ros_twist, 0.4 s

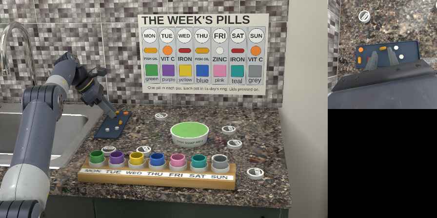R 753 14 908, 16 -58 -80, -97 -26 0, 31. Base. Camera -657 -502 1535, 90 21 -39, 21 -98 -4

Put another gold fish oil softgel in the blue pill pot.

twist: {linear: {x: 0.012, y: -0.041, z: -0.053}, angular: {x: 0.00, y: 0.00, z: 0.02}}
gripper: {position: 0.031}
cmd_vel: {linear: {x: 0.000, y: 0.000}, angular: {z: 0.000}}
